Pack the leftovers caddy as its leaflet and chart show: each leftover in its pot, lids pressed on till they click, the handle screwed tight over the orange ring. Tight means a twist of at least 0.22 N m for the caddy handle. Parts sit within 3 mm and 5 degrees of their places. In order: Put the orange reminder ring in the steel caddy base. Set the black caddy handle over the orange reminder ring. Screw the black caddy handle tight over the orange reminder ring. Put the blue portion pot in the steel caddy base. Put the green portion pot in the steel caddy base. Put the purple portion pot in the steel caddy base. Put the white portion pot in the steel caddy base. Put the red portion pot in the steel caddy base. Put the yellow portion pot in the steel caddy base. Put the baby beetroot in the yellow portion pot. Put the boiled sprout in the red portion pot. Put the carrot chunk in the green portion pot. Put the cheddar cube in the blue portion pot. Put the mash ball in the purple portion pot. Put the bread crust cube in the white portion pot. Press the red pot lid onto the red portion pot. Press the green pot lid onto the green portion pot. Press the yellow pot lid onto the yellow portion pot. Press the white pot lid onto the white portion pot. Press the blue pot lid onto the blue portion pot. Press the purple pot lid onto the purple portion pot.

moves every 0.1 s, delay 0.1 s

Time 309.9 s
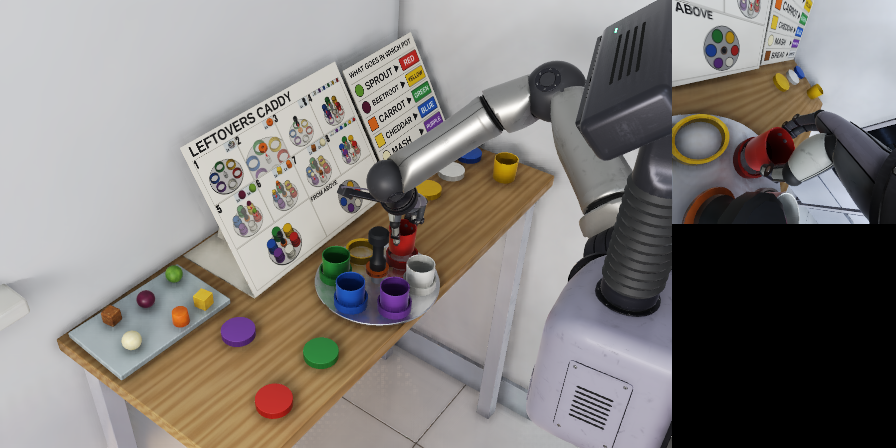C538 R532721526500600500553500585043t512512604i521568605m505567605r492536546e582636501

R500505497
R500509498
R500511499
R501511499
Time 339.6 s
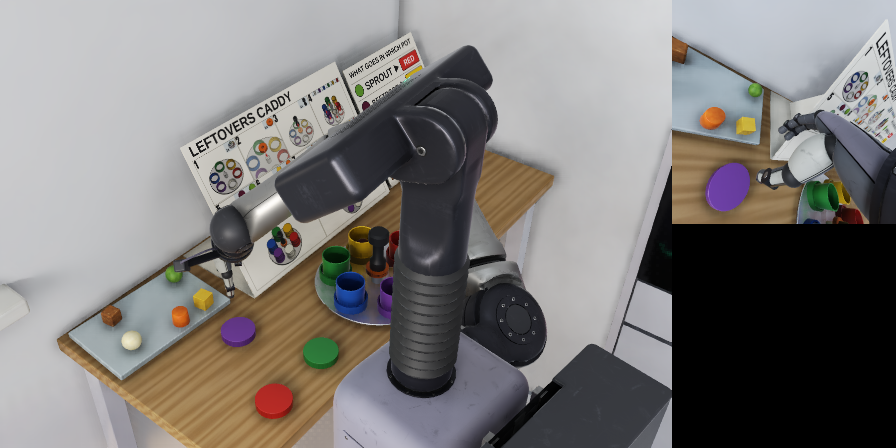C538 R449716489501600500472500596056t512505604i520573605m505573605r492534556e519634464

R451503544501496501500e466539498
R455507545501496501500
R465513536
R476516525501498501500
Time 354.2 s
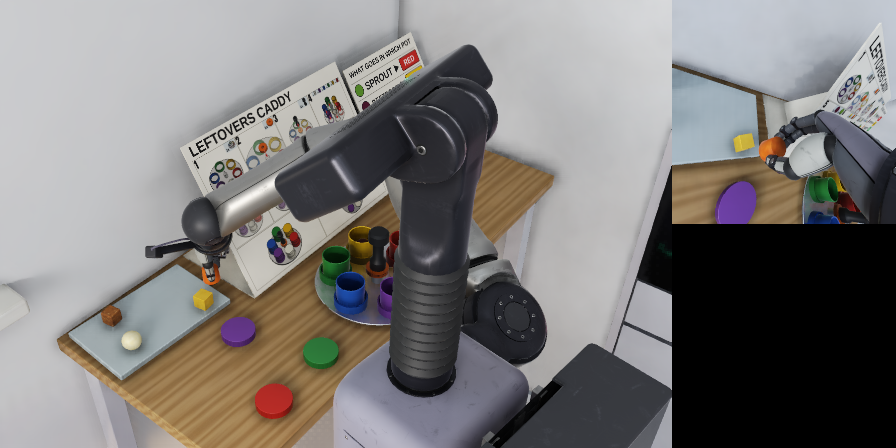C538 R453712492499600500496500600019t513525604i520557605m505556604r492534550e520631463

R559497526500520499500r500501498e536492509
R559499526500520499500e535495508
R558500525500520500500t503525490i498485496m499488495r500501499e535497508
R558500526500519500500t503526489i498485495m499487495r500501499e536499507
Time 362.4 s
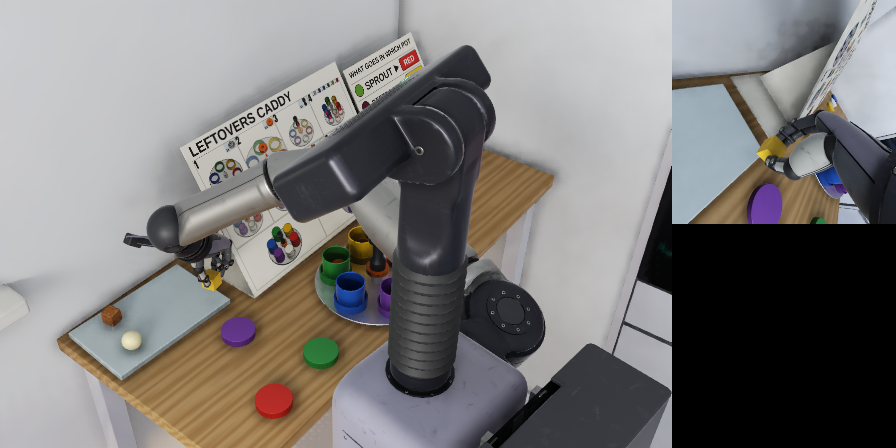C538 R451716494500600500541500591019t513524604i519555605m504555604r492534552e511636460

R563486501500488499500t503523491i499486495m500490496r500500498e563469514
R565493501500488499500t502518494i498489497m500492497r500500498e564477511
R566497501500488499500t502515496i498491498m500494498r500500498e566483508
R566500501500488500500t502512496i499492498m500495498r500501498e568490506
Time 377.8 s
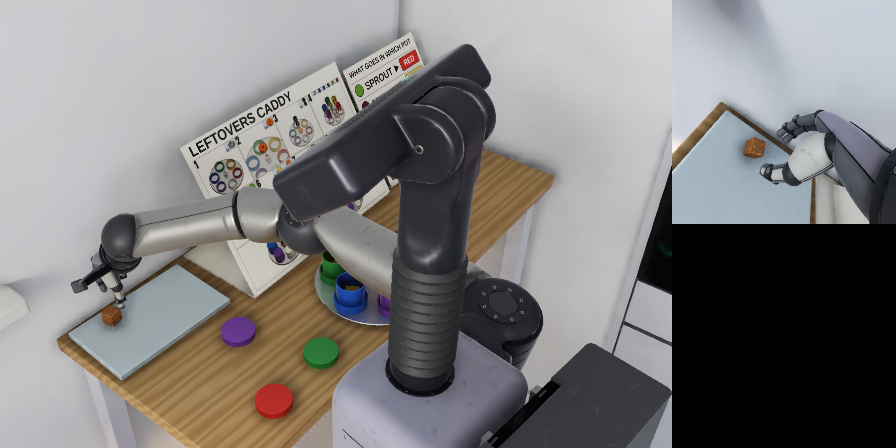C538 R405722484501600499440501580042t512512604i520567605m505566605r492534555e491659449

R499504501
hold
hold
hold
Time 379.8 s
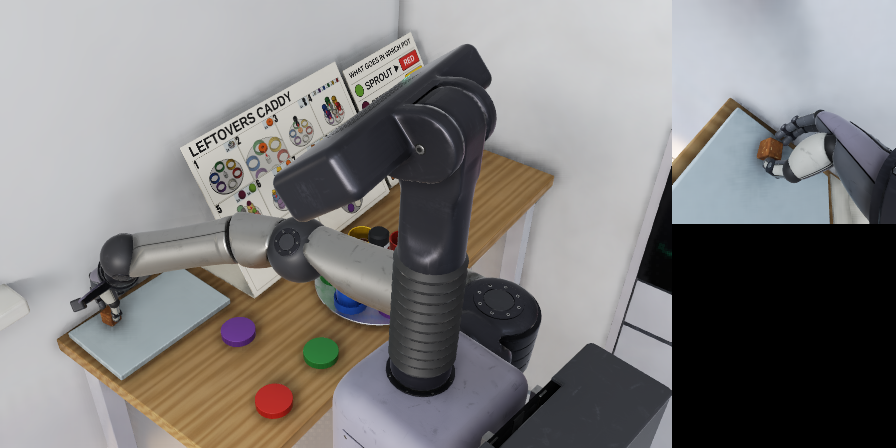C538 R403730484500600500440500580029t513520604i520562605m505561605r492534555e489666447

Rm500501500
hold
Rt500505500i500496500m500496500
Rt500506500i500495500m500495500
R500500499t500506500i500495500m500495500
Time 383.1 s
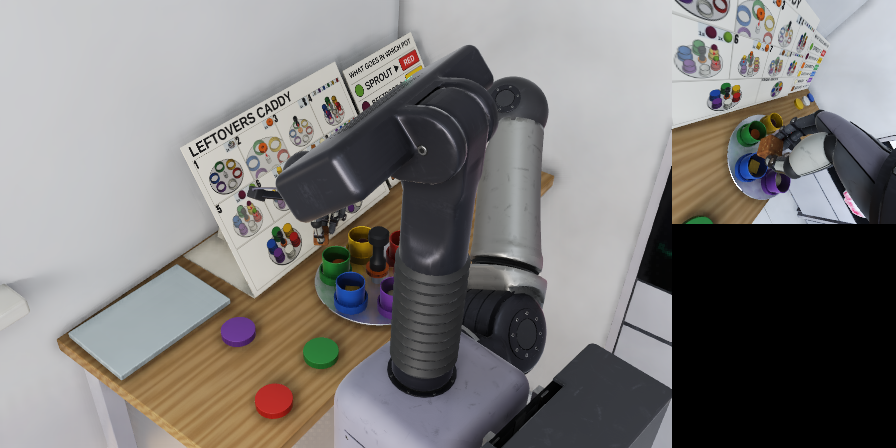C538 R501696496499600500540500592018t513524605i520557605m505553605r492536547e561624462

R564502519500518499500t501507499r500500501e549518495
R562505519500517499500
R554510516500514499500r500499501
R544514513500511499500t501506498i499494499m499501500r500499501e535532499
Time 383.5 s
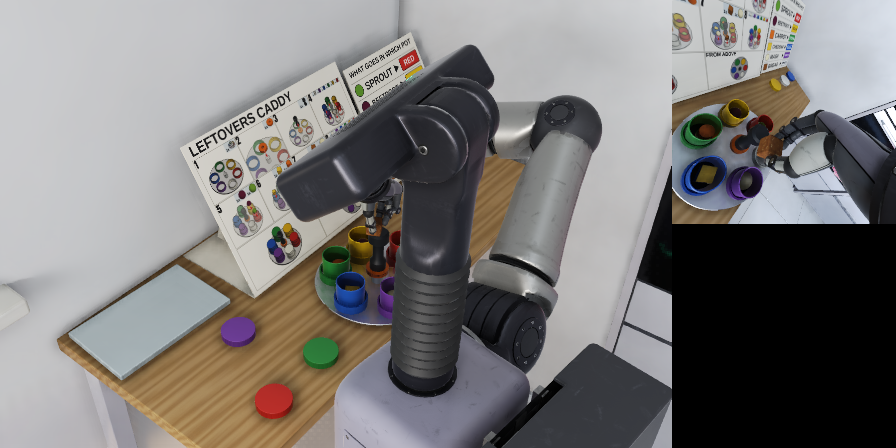C538 R522698502499600500557500582019t513524605i520557605m506553605r492536548e578630460

R537517511500509499500t501504499i499495499r500499501e539563506
R533527510500509499500i500496499r500499502e537587509
R531541510500511499500r500499503e530591505
R525549507500510499500t501507499i499493499m500499500r500500502e515566501
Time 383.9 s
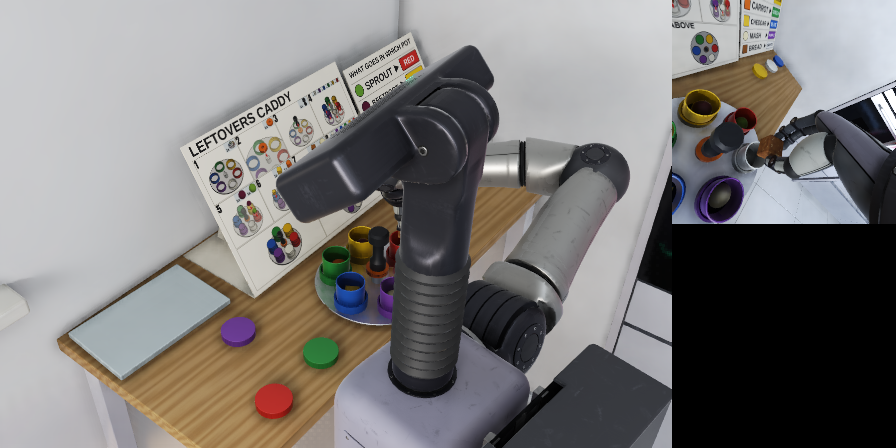C538 R535706506499600500566501575020t513524605i521557606m505554605r492534550e590655462

R515548503500507499500t501508498m500498500r500501500e505531500
R506536500r500501498e499508501
R501523499t501506499i499494499m501500500e498498502
Rt501504499i499495499e497498502
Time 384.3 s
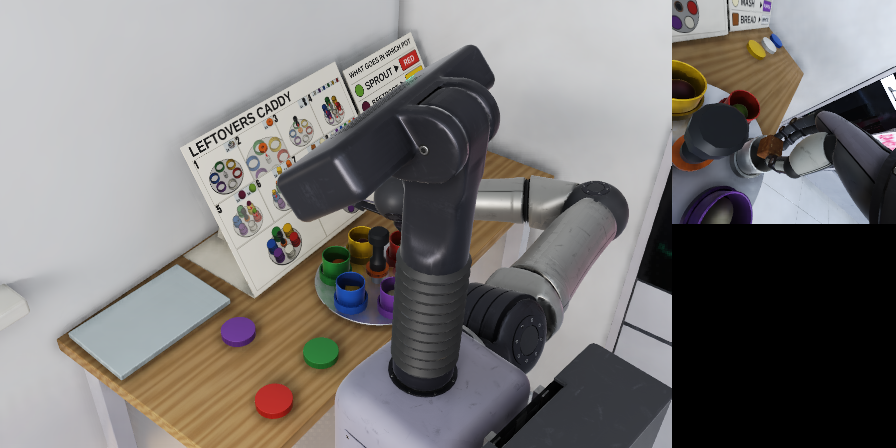C538 R539720507500600500570500571019t513524605i520557606m505554605r492535550e591663462

R499503500m500501500r500499501
Rt501503499i499496499
Rr500499502
Rr500500502
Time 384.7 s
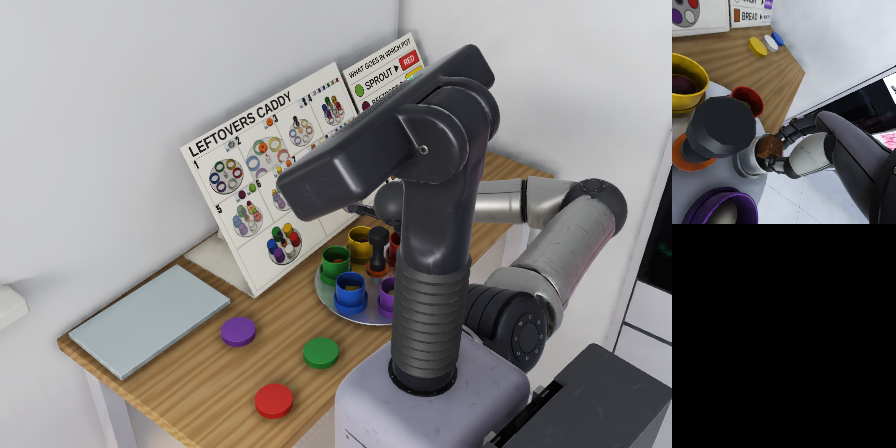C538 R539721508500600500571500571020t513523605i520557606m505554605r492534550e591662463

Rt500503500i500497499r500500502
Rt500504499i500496499r500500502
Rr500500501
Rt501504499
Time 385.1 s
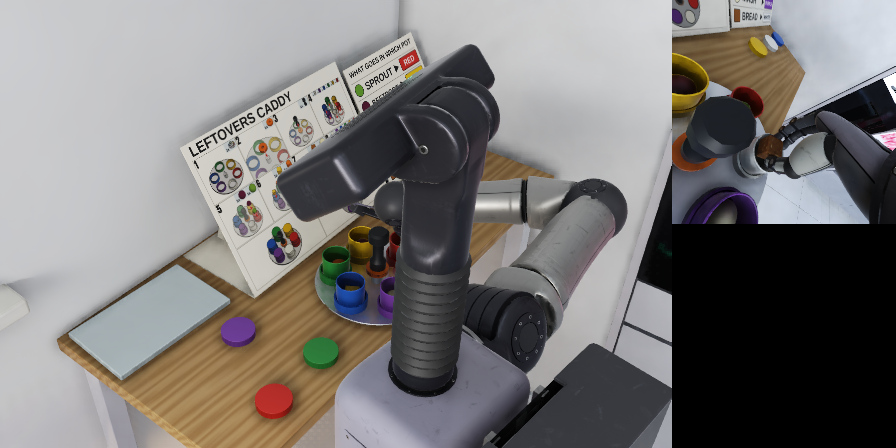C538 R539721507500600500570500571020t512523605i520557606m505554605r492534553e591662463

hold
Rt501507499i499494499m500499500r500500499
R499500499t501508498i499494498m500498499r500500498
R498500499t501507498
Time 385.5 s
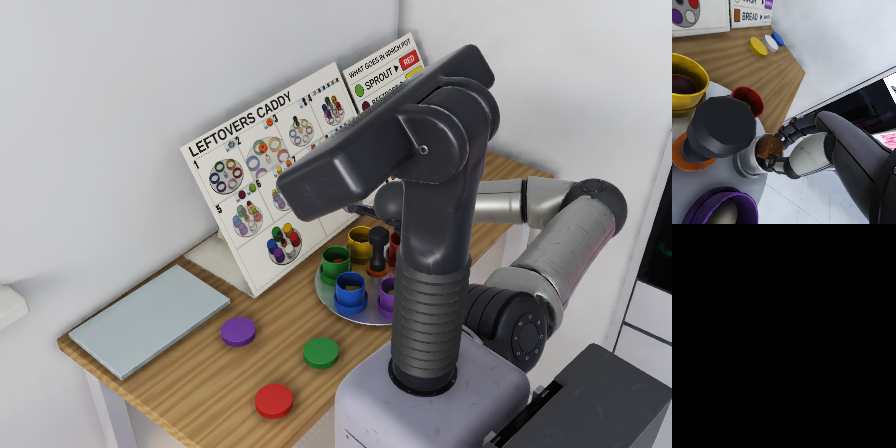C538 R539721507500600500570500571019t512524605i520557606m505554605r492534552e591662463

Rt501505499i499495499m500499500r500501498
hold
Rt502510497i499492498m500498499
Rt502510498i499493498r500500498
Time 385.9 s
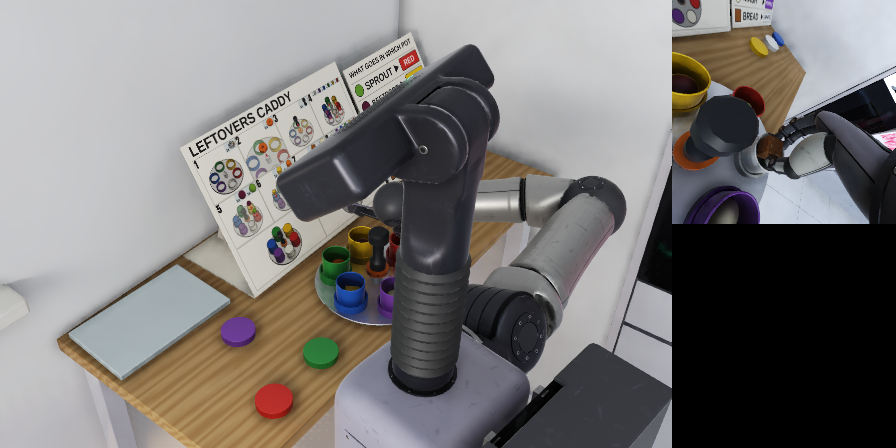C538 R538722507500600500570500571019t512524605i520557606m505553605r492535550e590661463

Rt502507498i499494498m500499499
Rt501504499i499496499r500500499
R499500499t500501500i500499500r500500501
R500501499t500499500i500501500m500501500
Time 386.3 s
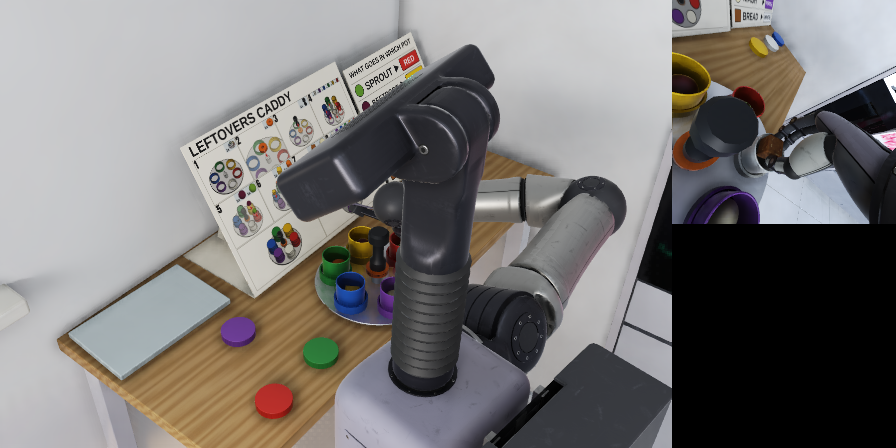C538 R538722507500600500570500571019t513524604i521557606m505553604r492535549e590661463

Rt500498500i500502500m500503501
R500499500t500497500i500503500m500505501
R499493500t500495500i500505500m500507501r500500501
R499486499t500487500i500512500m500514500r500499503
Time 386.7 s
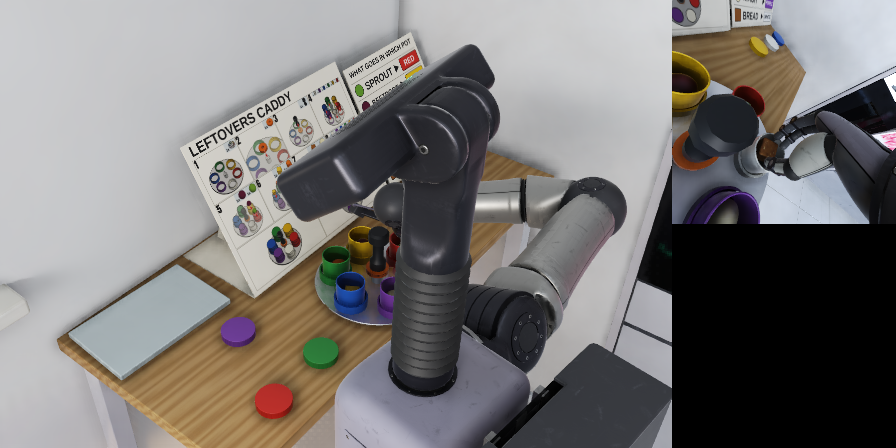C538 R538721508500600500570500571026t512520605i521561606m505558605r492535550e590662463

R499480499t500480500i499518500m500520500r500499504
R500478499t500475499i499523499m500525499r500499504
Ri499516499m500519500
R499492499500501500500
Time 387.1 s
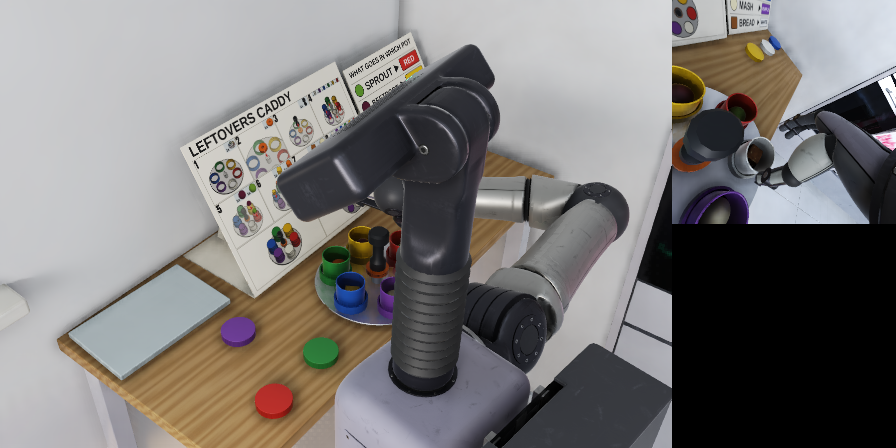C538 R538715507500600500570500571070t512499605i520582606m505580605r492534554e591663462

Rr500500501
hold
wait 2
R498497500501499500500
R495493501503498499500
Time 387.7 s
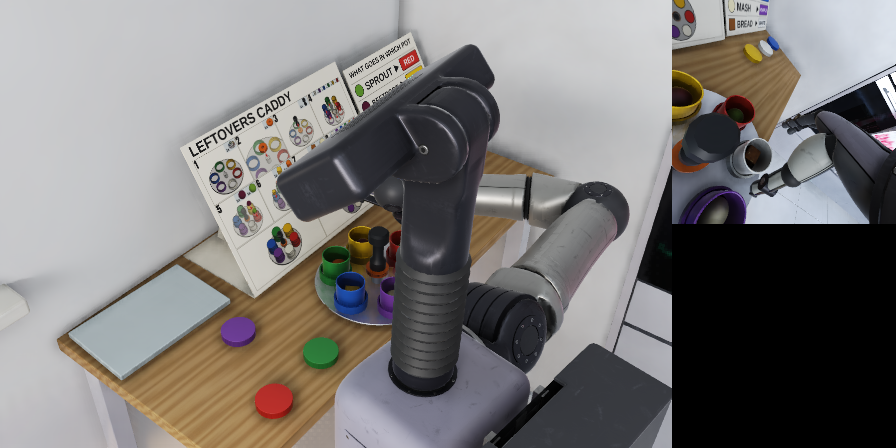C538 R538714507500600500571500570081t512492604i520586605m505587606r492534555e591663462

R490487501505497498500
R484482501507496497500e487475507
R476478499509494496500e481469509
R465477496510491496500e474465511
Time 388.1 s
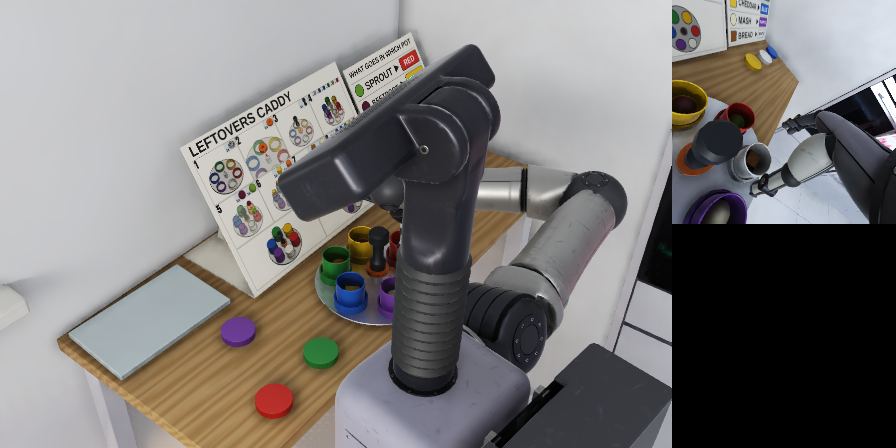C538 R536711508502600505569495572081t512492604i520586605m505587606r492534555e589658463

R454478490510487496500e464460512
R443484481509484497500e454461513
R434491471507481497500e445463512
R427501459505478498500e437471512
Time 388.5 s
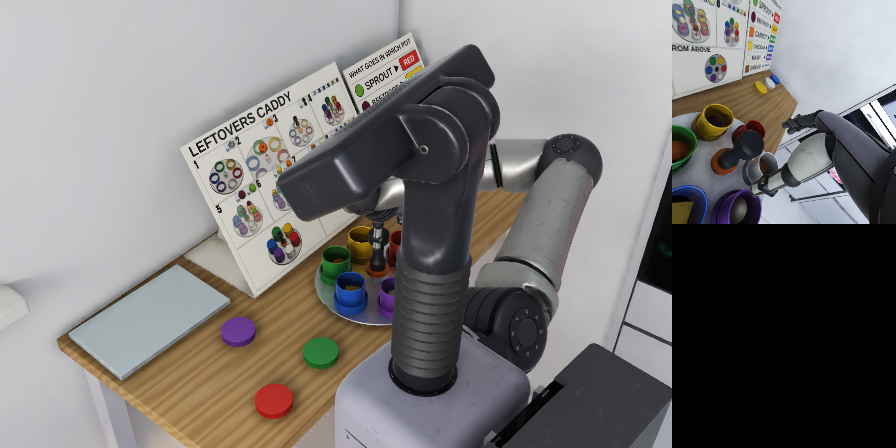C538 R519703505505598519556482581081t512492604i520586605m505587606r492534555e572641468

R425512446501475498500e430477509
R428522434498474499500e427486506
R435529424494474499500e426494502
R445533417491476499500e428502498
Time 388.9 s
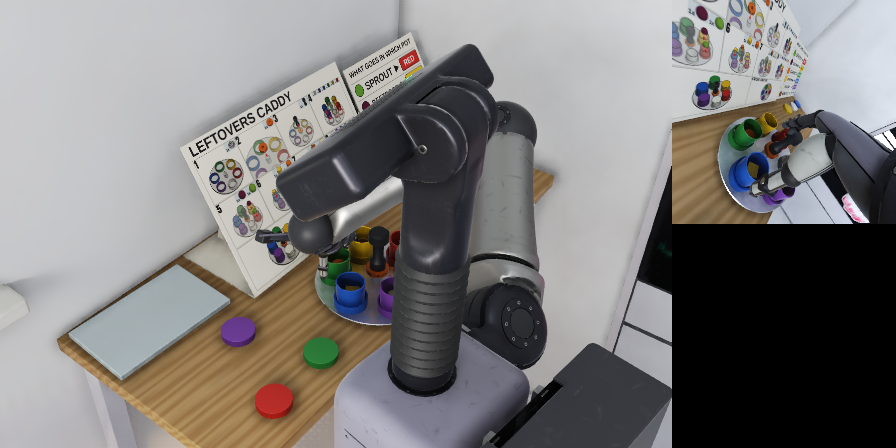C538 R496706489503598522533478592081t512492604i520586605m505587606r492534555e553635471

R456534415489477499500e434508495
R468532418488480499500e442512492
R479528426488483499500e452513491
R487522438490487499500e462512492
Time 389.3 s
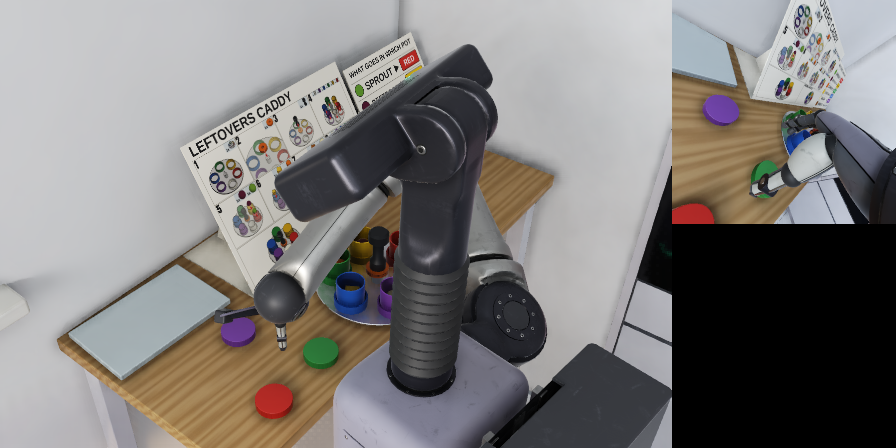C538 R479718460500599511506489599081t512492604i520586605m505587606r492534555e529637469

R493515453492490499500
R497509471495494500500
R499504486497497500500
hold
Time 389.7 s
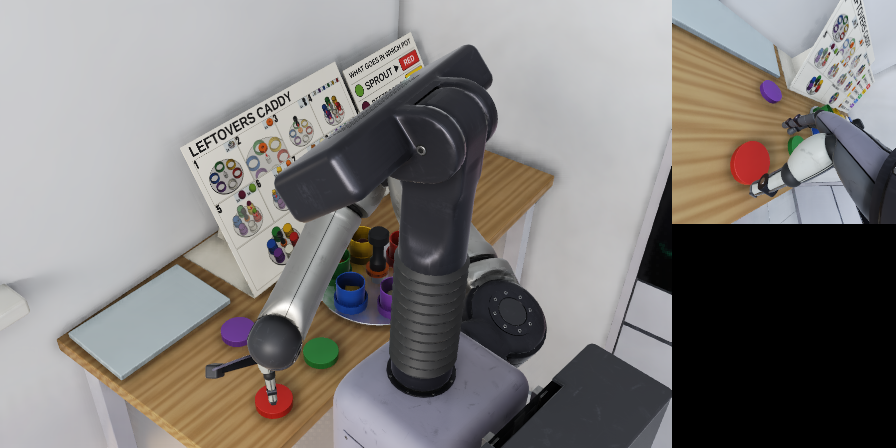C538 R476725441500600501492499600081t512492604i520586605m505587606r492534555e517641466

hold
hold
R500508496t500507501i500495500m500496500
R500518493
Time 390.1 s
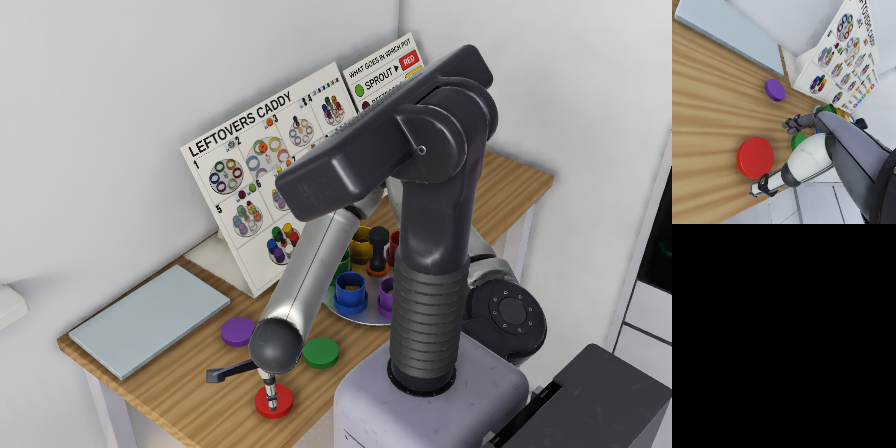C538 R476725441500600500491500600081t512492604i520586605m505587606r492534555e517641466

R500525493i500495500m500496500
R500524496m500496500
R500519499t500504501i500498501m500498500
R500513499t501515501i500492501m500493500r500500498
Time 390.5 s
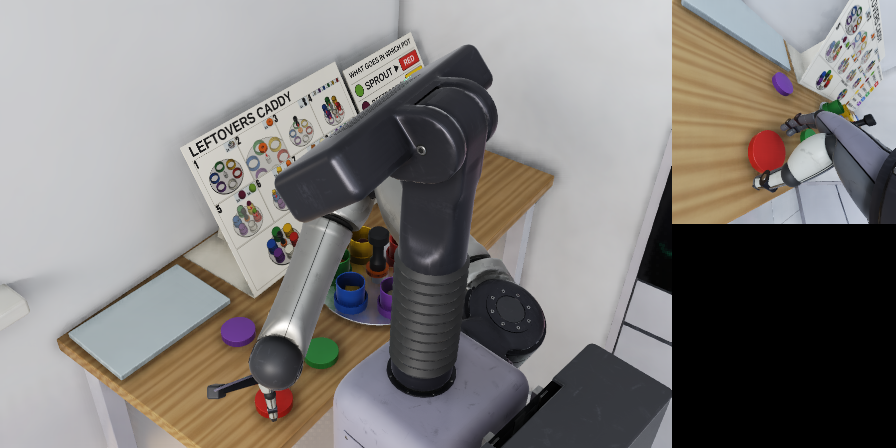C538 R476732439500600500491500600070t512499605i520580605m505582606r492534555e512645465

R500507499t500503500i500498500m500499500r500499500
Rt501511500i500494500m500494500r500500499
Rt500491499i500504499m500502500r500500501
hold
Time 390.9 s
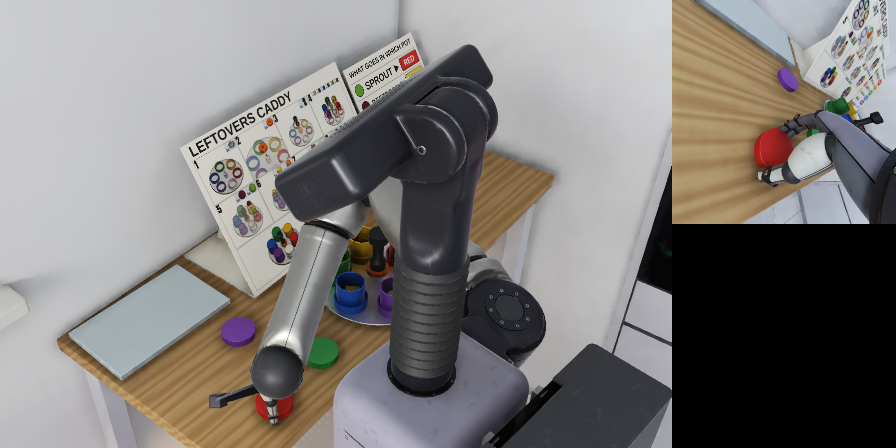C538 R476736439500600500491500600056t513508605i520576606m505577606r492534555e511647465

Rt500490498i500505499
Rt500501499i500496500m500496500
R500500500t500511500i500487500m500489500
R500501500t500513500m500488499
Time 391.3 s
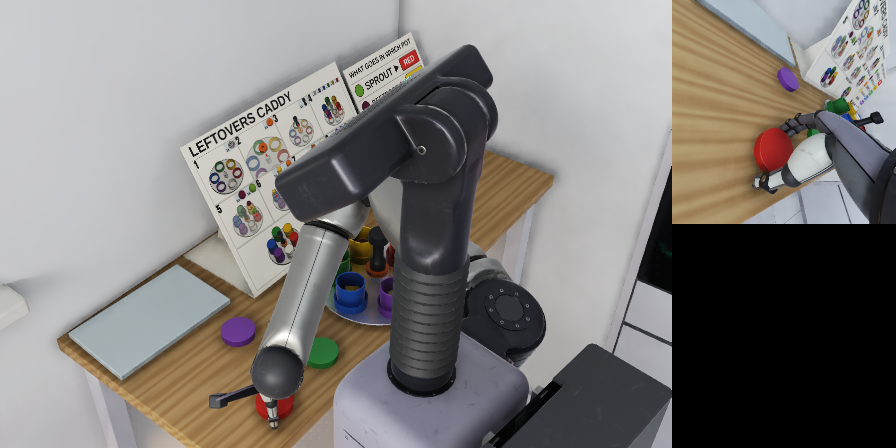C538 R476736439500600500491500600068t513499604i520579605m505579606r492534555e511647465

Rt500512500i500489500m500489499
Rt500512500i500497500m500497499r500500499
Rt501526497i499491499m500491498r500500498
R500499499t503537493i498486499m500486497
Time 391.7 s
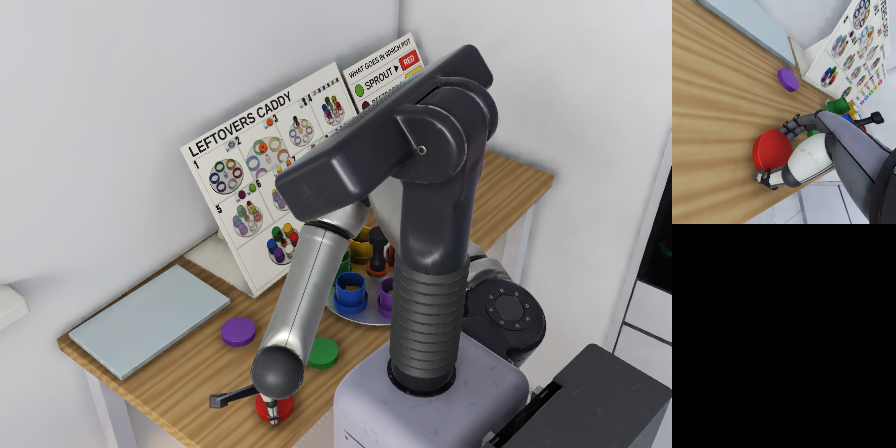C538 R476736439500600500491500600054t513504604i520570605m505571605r492534555e511647465

R500492499t503535493i498484499r500500498e504498502
R500483499t503535492i498481498m500482496r500500498
R500466499500502500500i499480497r500500498
R500453500500504500500t503535491r500500498
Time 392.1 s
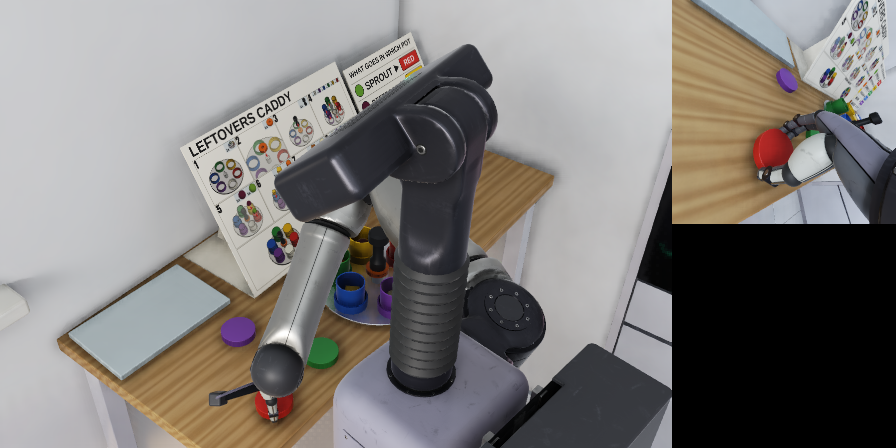C538 R476733439500600500491500600052t513508605i520572606m505572605r492534552e513645466

R502442502500507500500e526468500
R504438506500510500500i498481497r500500498e531469500
R509439514500513499500e538473502
R515444522500515499500r500500498e543477503
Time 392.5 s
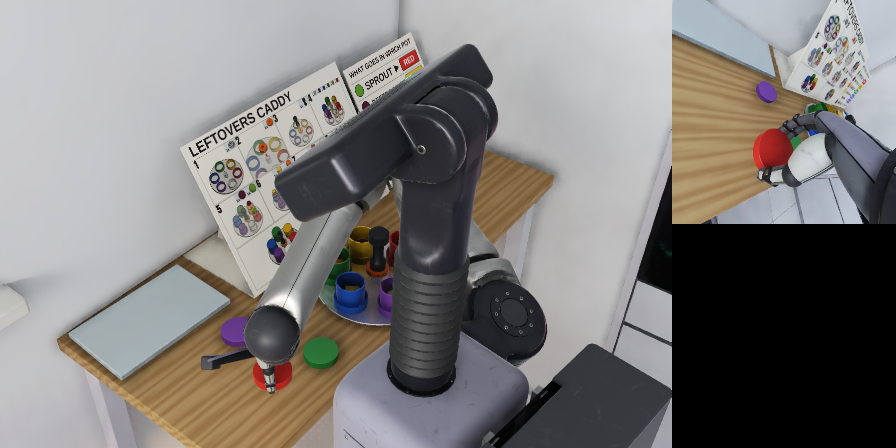C538 R477713441499600500500500600052t513507605i521571605m505572605r492534550e524634466

R523458534500517499500e550488507
R529474544500518500500e553492506
R533488551500518500500r500501499e554497505
R534495553501519500500e551503505
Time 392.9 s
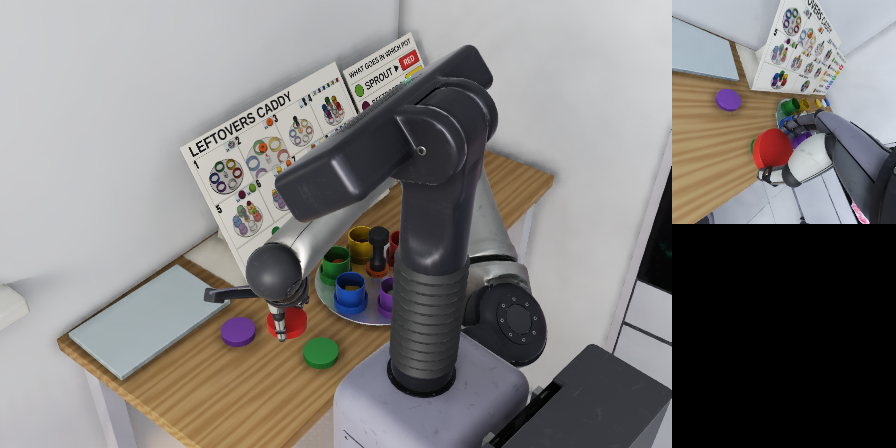C538 R485700453500600499521501598052t513507605i521571605m505572605r492534549e542630468

R535499553501519500500e548512506
R535500554501520499500e545515504
R536501554500520499500r500501499e540510499
R535500555501520499500
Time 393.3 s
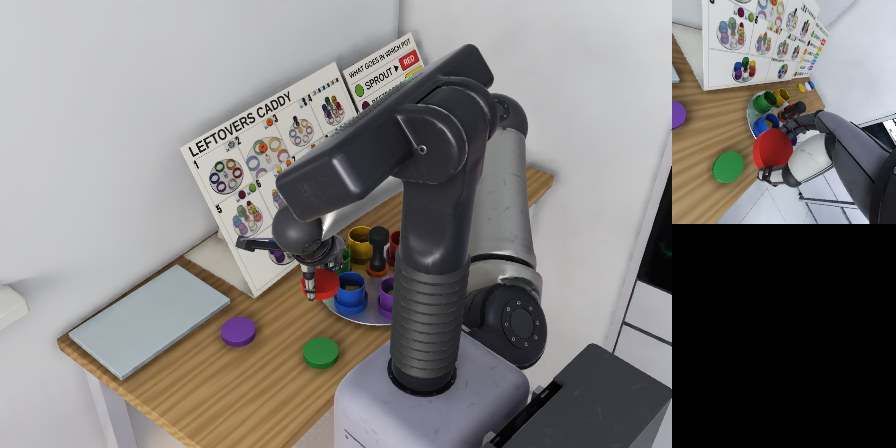C538 R496699470499600499540501592052t513507605i521571605m505572605r492535548e555633469

R535499554501520500500
R535499555501520500500
R535500555501520500500
R535500555501519499500e518516500
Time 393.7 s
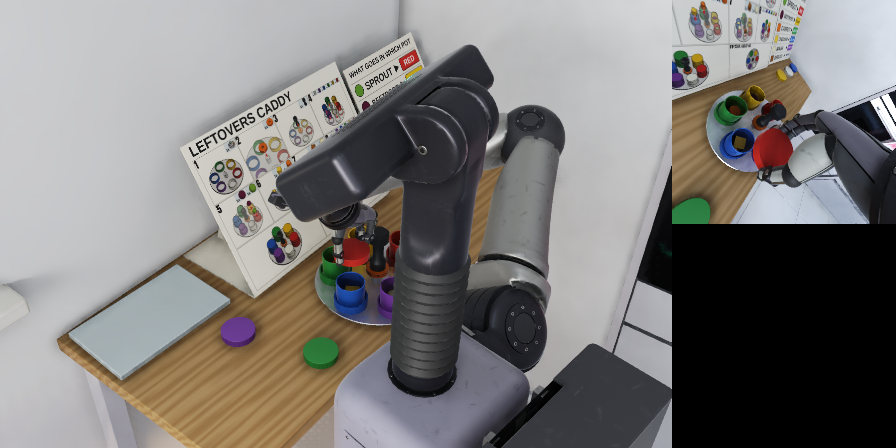C538 R510699491499600499563501578052t513507605i521571605m505572605r492536547e569638468

R535500554501518499500
R536501554501517499500
R535505554501516499500
R533513551501515499500
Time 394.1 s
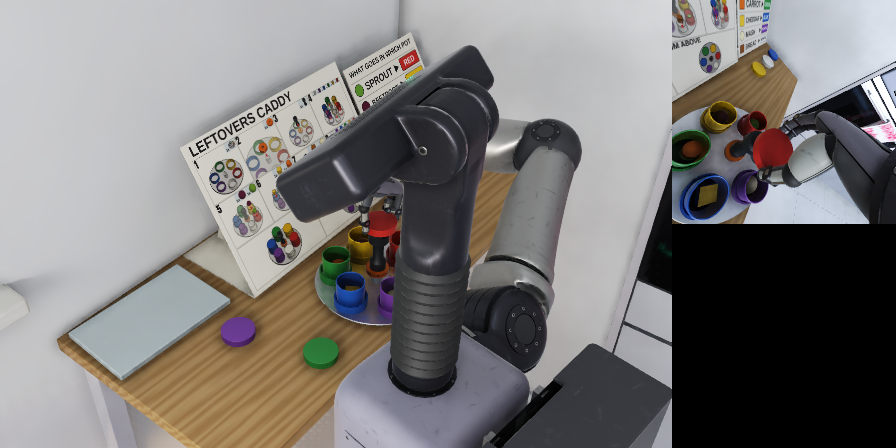C538 R520699508499600499577501564052t513507605i521571605m505572605r492536547e573642468

R526529541501514499500
R519542530501512499500e488515510
R510547517502508499500
R504542507502504500500
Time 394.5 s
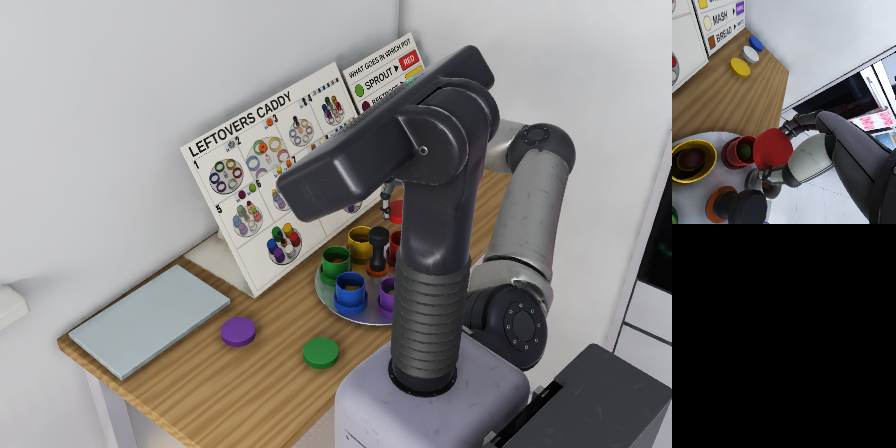C538 R531708524500600499587501549052t513507605i521571605m505572605r492536547e570645470

R500529501t504535491i497481497
R499516499
R500507499500500500500
R500502499
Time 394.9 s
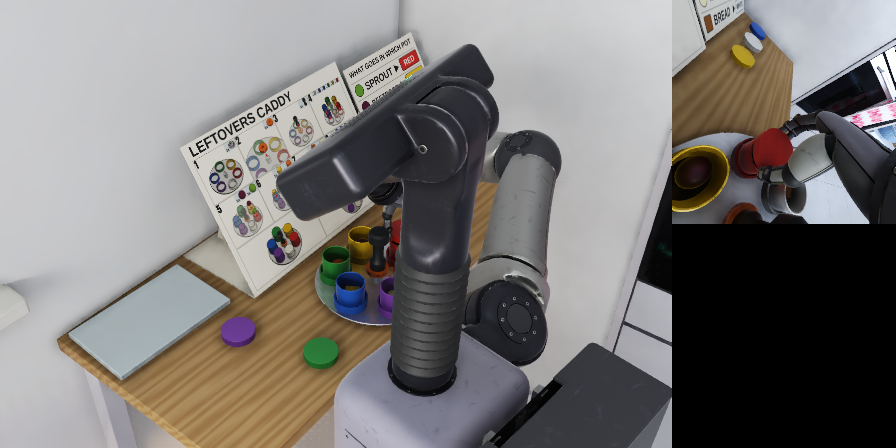C538 R532720526500600500589500546052t514508605i519572605m505572605r492536547e567649473

hold
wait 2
R499500499
R499502499
R499504499
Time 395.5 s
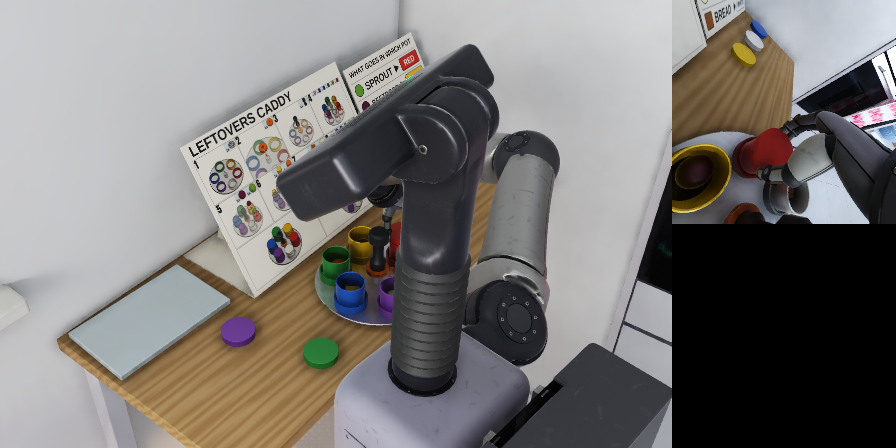C538 R532721526500600500589500546052t514508605i519572605m504571605r492536547e567649473

R500506499t501535491
R500506499
R500505499
hold
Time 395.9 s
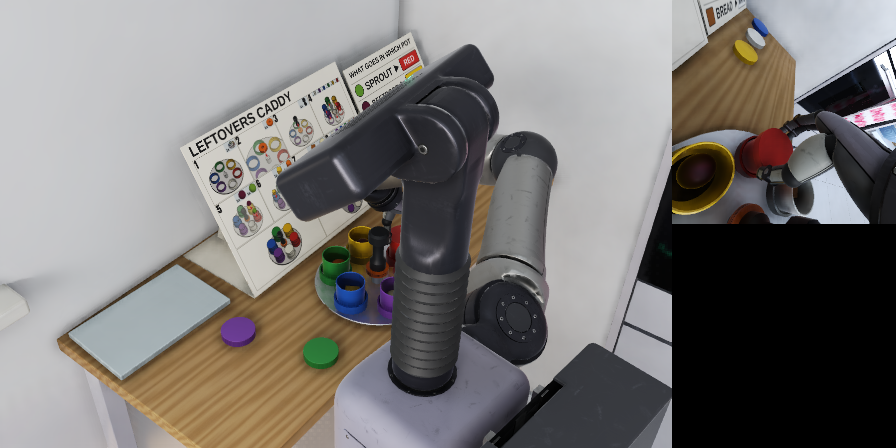C538 R532723526500600500589500546052t514508605i519572605m504572605r492536547e567649473

hold
hold
R500502499
R500505499
R500507499
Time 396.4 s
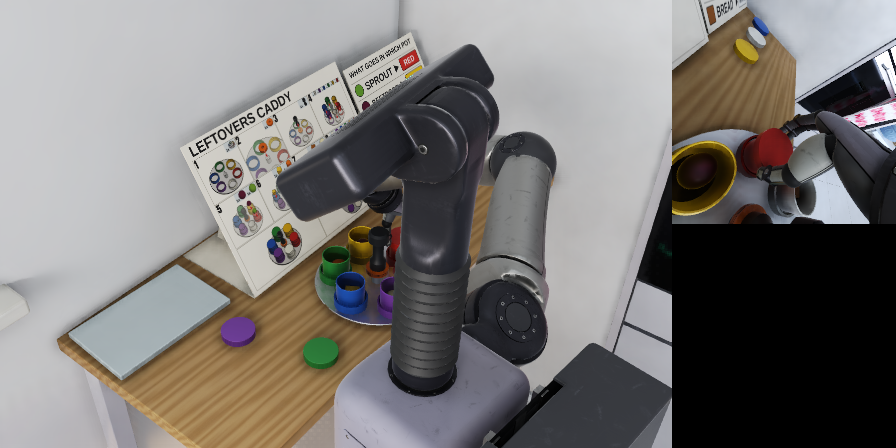C538 R532724526500600500589500546052t514508605i519572605m504572605r492536547e566649473

R499507499
R500508499t501535491
R500509499
hold
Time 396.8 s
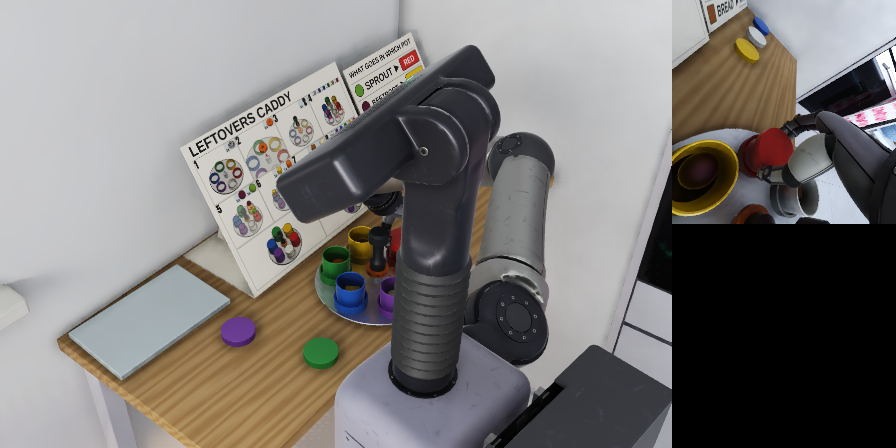C538 R532725526500600500589500546052t513507604i519571605m504571605r492536547e566650474

hold
R500505499t500527495i499485499m501487498
R500502499t500509500i500495500m500496500
R500500499t500499500i500501500m500501500
R500498499t500498500i500502500m500502500
R499498498t500498500i499503500m500503500
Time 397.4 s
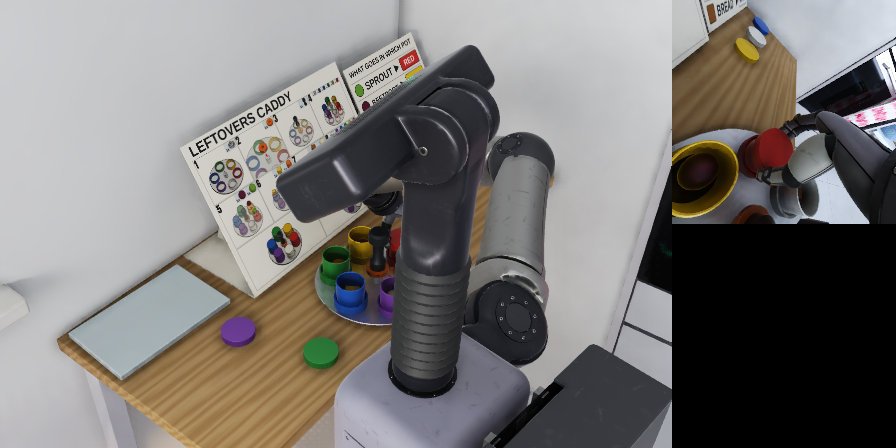C538 R532725526500600500589500546054t513505604i520572605m504572605r492536547e566650473

R499496498t500497500i500504500m500504500
R499489498t500489499i500511500m500511500r500499504
R500478499t500487499i501514499m500514500
R500461499500498500500i500509500m501509500r500500505e512492494
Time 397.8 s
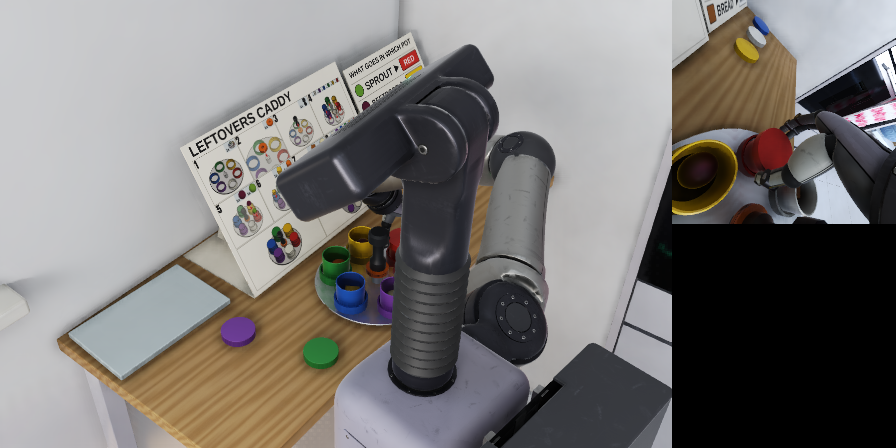C538 R531723525500600500589500546071t513498604i519581605m504580605r492535549e567648473

R500447499500496500500t500496500i500503500r500499505e516490492
R497439495500493500500
R493439488500491500500
R485452474500489500500t500501500r500500501
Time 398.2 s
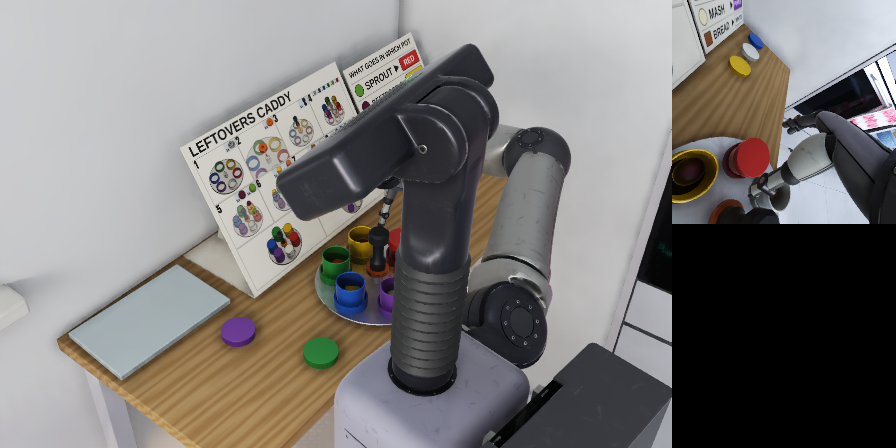C538 R531705525500600500586500551081t513491604i520587605m505587605r492534554e572644470

R476468460500488500500
R470485450500487499500e504494496
R467494445500486499500
R466499444500485500500
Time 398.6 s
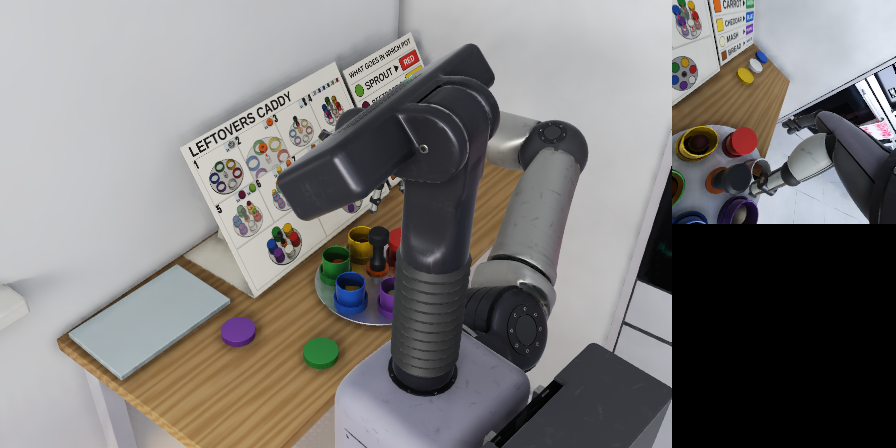C538 R524695514500600500579500562081t513492604i520587605m505587605r492534555e574641468

R465500443500485500500
R465500442499485500500
R465500442499485500500e477484501
R464500443499484500500e472478498
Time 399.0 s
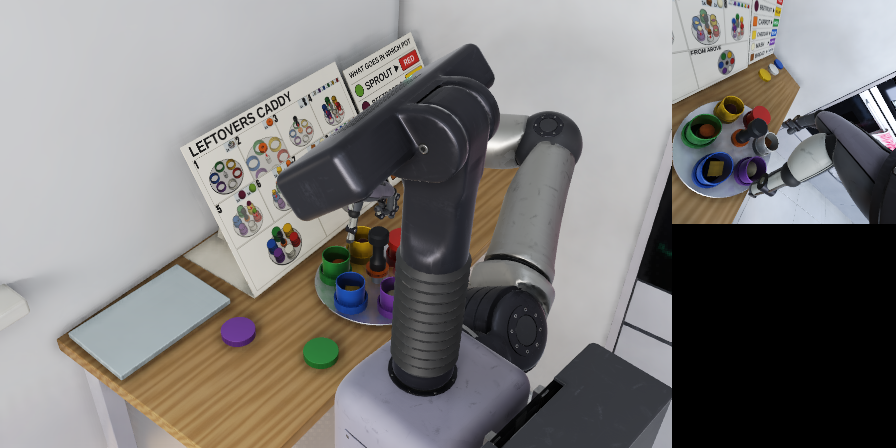C538 R513694494500600501566499575081t513492604i520587605m505587605r492534555e571637467

R465502443499484500500e466473495
R467510446499485500500
R471521451499486500500
R478538465499487501500
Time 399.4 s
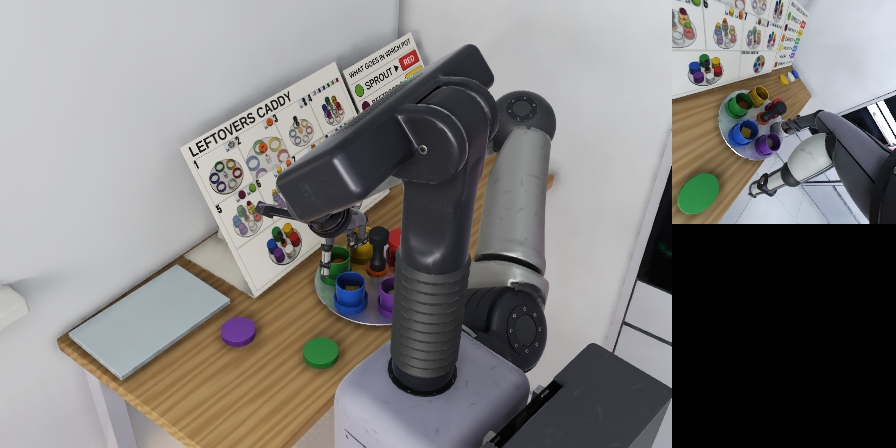C538 R501695475500600501551499586081t513492604i520587605m505587605r492534555e559629466

R487553479499488501500e466511509
R494562490499489501500e472523514
R498563495499490500500e476532517
R499555498500493500500e479531514
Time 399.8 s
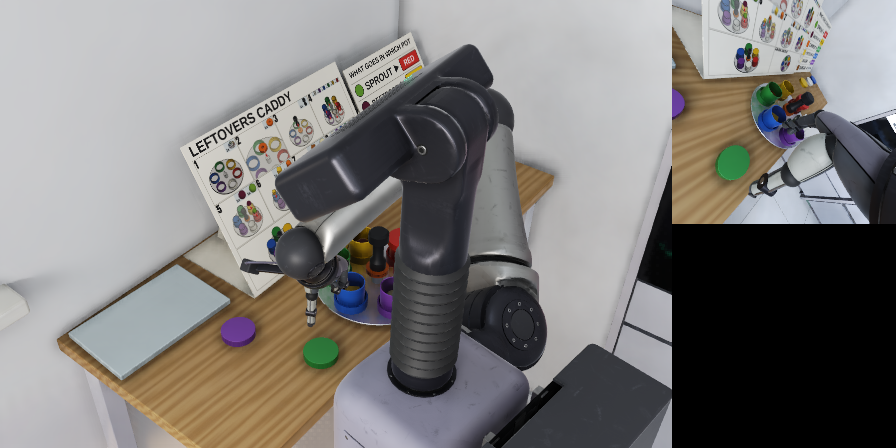C538 R495714466500600500536500593081t513492604i520587605m505587605r492534555e544633470

R500545499
R500530499
R500517498
hold
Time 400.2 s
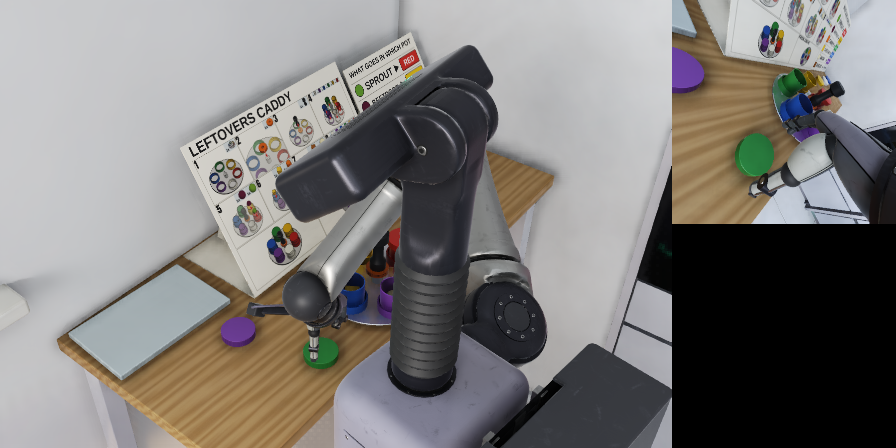C538 R495729466500600500532500595081t513492604i520587605m505587605r492534555e539640473

hold
hold
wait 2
R497502500t500507501i500496500m500495500
R495505500
